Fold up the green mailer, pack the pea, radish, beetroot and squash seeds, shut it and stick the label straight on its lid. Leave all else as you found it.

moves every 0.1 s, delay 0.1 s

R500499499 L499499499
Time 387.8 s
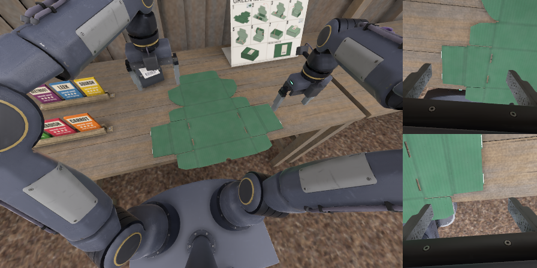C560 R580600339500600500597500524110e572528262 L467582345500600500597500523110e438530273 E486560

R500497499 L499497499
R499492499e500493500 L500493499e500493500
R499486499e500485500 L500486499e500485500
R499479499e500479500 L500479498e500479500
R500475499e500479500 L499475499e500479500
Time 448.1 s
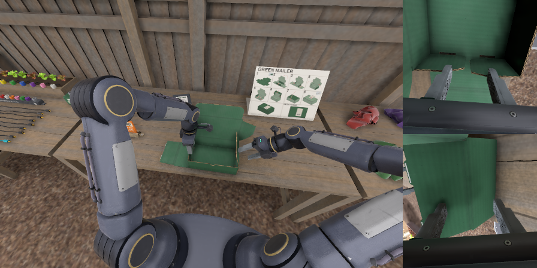C550 R548649344434573517573568493068e613561278 L488653356499600498484498401051e452544310 E508550

R486514509507502483500
R491510506507503482500
R495508505507504482500
R497507504507504482500
R498508503506505483500
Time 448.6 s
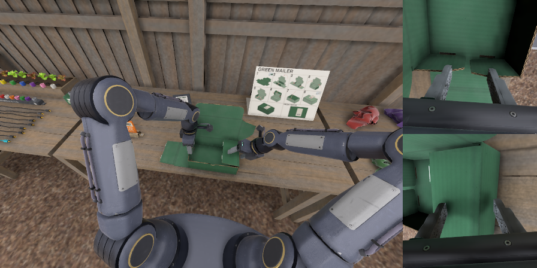C550 R542655348459586529590544497068e594548284 L488653357500600498484498401051e452544310 E508550

R498507502505505483500
R499507502505505484500
R499506502506505485500
R500507502506505485500
R500507502506506485500
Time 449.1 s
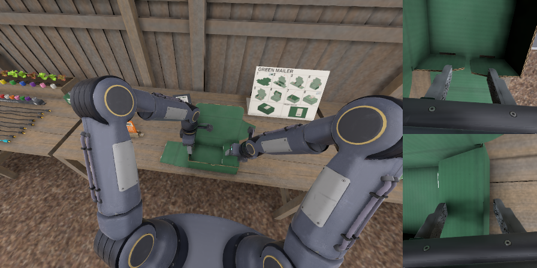C550 R542659349484590540598521492068e567539287 L489653356500600498484498401051e452545310 E508550

R501508502506506486476
R505511501506505488500
R509513499504503492500
R509513498502502496500
R509510498500501498460
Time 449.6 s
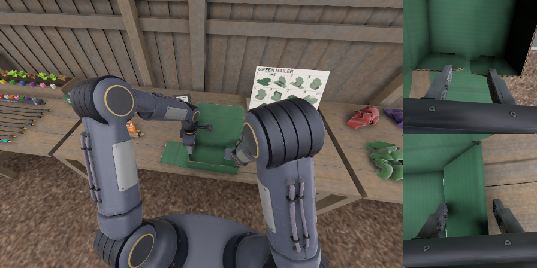C550 R544664350507586550599501485051e529543288 L489653356500600498484498401051e453544310 E508550

R510505498499501499462
R509500498
R507499497499500499500
R503500499
R500499499
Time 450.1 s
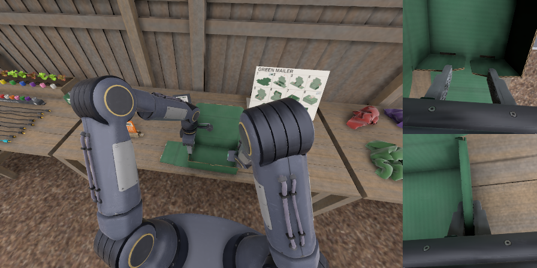C550 R547665349508586550599501484009e530543288 L489653357500600498484498401051e452545310 E508550

R500498499
R500498499
hold
hold
hold
hold
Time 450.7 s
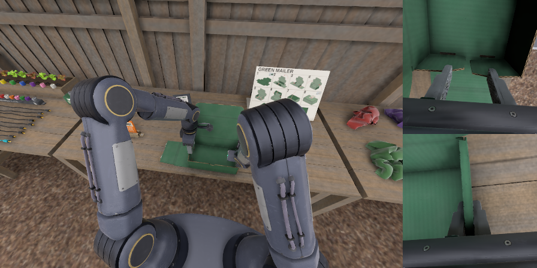C550 R547664349508586549599500484009e530543288 L489653357500600498484498401051e453545310 E508550

R500501499
R500507499e494506505
R500512499e490510509 L499508499
R500515499
R500519499
R500520499500500500509
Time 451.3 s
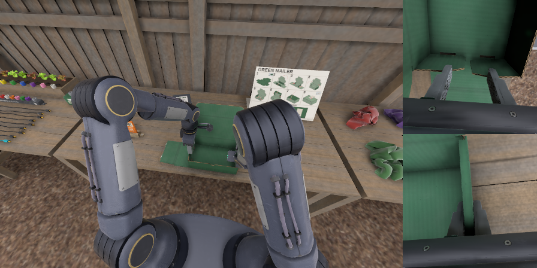C550 R547666349508586550599500484009e528545290 L489653357500600498484498401051e453545311 E508550

R500519499
hold
R500514500500500500500
hold
R501510501
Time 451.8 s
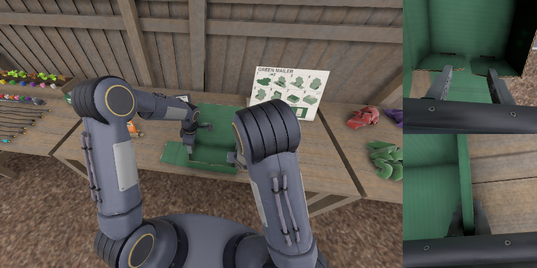C550 R547668349508588548599500484010e529546292 L489653357500600498484498401051e453545311 E508550

hold
hold
R500506501503500500507 L500489500
R500503501 L500473500498498499460
R500502501 L496472500494487496460
L486485498489476492460
